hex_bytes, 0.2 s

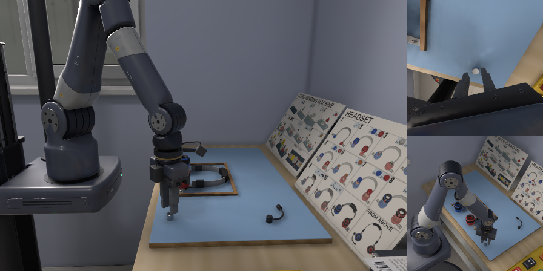R -83 357 668, 0 100 0, 62 0 -79, 29. Base. Camera 409, 0 25 97, 100 -1 0

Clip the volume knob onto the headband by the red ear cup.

7FA81188A800800800BC4800800800
